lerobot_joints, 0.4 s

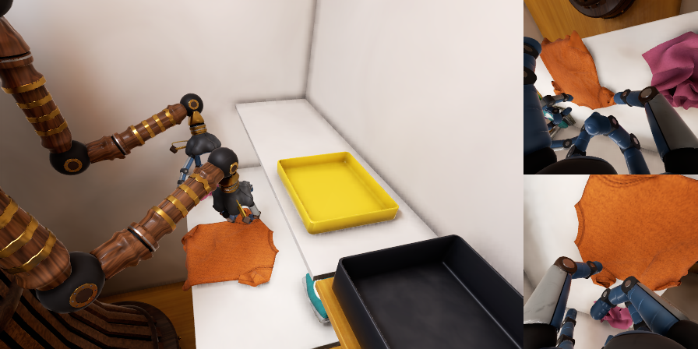R joints 14 9 -45 97 10 -88 -108, 590 34 903, 19 19 -96, -77 64 -2, 49, tips 0 -34 179, -26 0 126, 0 35 179, -122 0 173. L joints 7 0 6 108 26 -105 -67, 546 229 935, 10 -41 -90, -47 78 -41, 43, tips 0 21 176, 139 0 161, 0 -42 179, 26 0 113. Torso joints 578. Camera 395 -660 1615, 30 75 -59, 94 -35 3
{"right_j1.pos": 14.0, "right_j2.pos": 9.1, "right_j3.pos": -45.0, "right_j4.pos": 97.4, "right_j5.pos": 10.2, "right_j6.pos": -88.5, "right_j7.pos": -107.9, "right_grip.pos": 25, "right_thumb_x.pos": 0.0, "right_thumb_y.pos": -34.5, "right_thumb_z.pos": 179.1, "right_index_x.pos": -26.2, "right_index_y.pos": -0.2, "right_index_z.pos": 125.7, "right_middle_x.pos": 0.4, "right_middle_y.pos": 34.5, "right_middle_z.pos": 179.0, "right_ring_x.pos": -121.8, "right_ring_y.pos": 0.0, "right_ring_z.pos": 172.9, "left_j1.pos": 7.3, "left_j2.pos": -0.1, "left_j3.pos": 6.1, "left_j4.pos": 107.6, "left_j5.pos": 26.3, "left_j6.pos": -105.5, "left_j7.pos": -66.8, "left_grip.pos": 22, "left_thumb_x.pos": 0.0, "left_thumb_y.pos": 21.1, "left_thumb_z.pos": 176.2, "left_index_x.pos": 139.4, "left_index_y.pos": 0.0, "left_index_z.pos": 160.8, "left_middle_x.pos": -0.1, "left_middle_y.pos": -41.8, "left_middle_z.pos": 179.0, "left_ring_x.pos": 25.9, "left_ring_y.pos": 0.0, "left_ring_z.pos": 113.4, "t1.pos": 577.6}

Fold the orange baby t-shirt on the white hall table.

{"right_j1.pos": 12.5, "right_j2.pos": 14.9, "right_j3.pos": -49.1, "right_j4.pos": 90.1, "right_j5.pos": 16.1, "right_j6.pos": -82.5, "right_j7.pos": -109.2, "right_grip.pos": 26, "right_thumb_x.pos": 0.0, "right_thumb_y.pos": -34.3, "right_thumb_z.pos": 179.0, "right_index_x.pos": -26.8, "right_index_y.pos": -0.2, "right_index_z.pos": 118.8, "right_middle_x.pos": 0.4, "right_middle_y.pos": 34.9, "right_middle_z.pos": 179.1, "right_ring_x.pos": -137.3, "right_ring_y.pos": 0.0, "right_ring_z.pos": 162.6, "left_j1.pos": 7.4, "left_j2.pos": -0.2, "left_j3.pos": 6.1, "left_j4.pos": 107.6, "left_j5.pos": 26.3, "left_j6.pos": -105.4, "left_j7.pos": -66.8, "left_grip.pos": 22, "left_thumb_x.pos": 0.0, "left_thumb_y.pos": 21.2, "left_thumb_z.pos": 177.0, "left_index_x.pos": 139.9, "left_index_y.pos": 0.0, "left_index_z.pos": 160.0, "left_middle_x.pos": -0.1, "left_middle_y.pos": -41.9, "left_middle_z.pos": 178.9, "left_ring_x.pos": 25.3, "left_ring_y.pos": 0.0, "left_ring_z.pos": 113.4, "t1.pos": 578.0}
